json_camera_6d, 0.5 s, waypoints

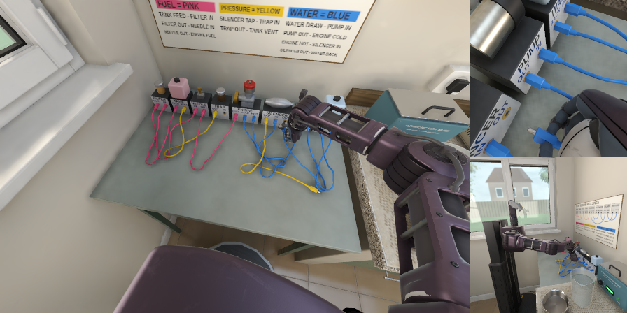R 182 -101 661, -51 -6 86, 75 46 48, 1, tips 15 30 89, 16 49 91, 5 38 53, -9 36 46, -19 35 43. Base. Head 23 56. Camera 531, 0 -56 -83
{"arm": {"position": [0.182, -0.101, 0.661], "rotation": [0.420, -0.886, 0.195, 0.748, 0.460, 0.479], "gripper": 0.001, "thumb": [0.015, 0.030, 0.089], "index": [0.016, 0.049, 0.091], "middle": [0.005, 0.038, 0.053], "ring": [-0.009, 0.036, 0.046], "little": [-0.019, 0.035, 0.043]}, "base": [0.000, 0.000, 0.000], "head": [0.399, 0.980]}

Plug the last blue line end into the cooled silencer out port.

{"arm": {"position": [0.184, -0.101, 0.669], "rotation": [0.451, -0.873, 0.184, 0.742, 0.482, 0.466], "gripper": 0.000, "thumb": [0.016, 0.040, 0.084], "index": [0.018, 0.037, 0.085], "middle": [0.005, 0.039, 0.052], "ring": [-0.009, 0.037, 0.046], "little": [-0.019, 0.035, 0.042]}, "base": [0.000, 0.000, 0.000], "head": [0.399, 0.980]}
